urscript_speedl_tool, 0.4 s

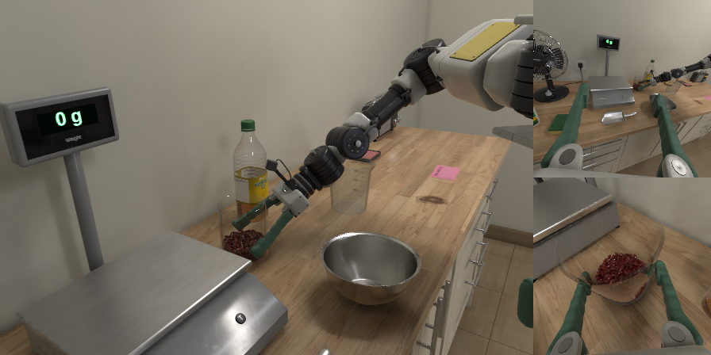R -63 480 833, -75 59 -29, -36 0 93, 124. L 118 187 183, -54 12 83, 84 1 55, 124. Camera 1422, -1 37 93, 100 4 0

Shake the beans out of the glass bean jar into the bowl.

speedl(in_tool([0.001, 0.000, 0.001, 0.00, 0.00, 0.00]), a=5) # right
rq_move(82) # right
speedl(in_tool([0.000, 0.000, 0.000, 0.00, 0.00, 0.00]), a=5) # left
rq_move(0) # left
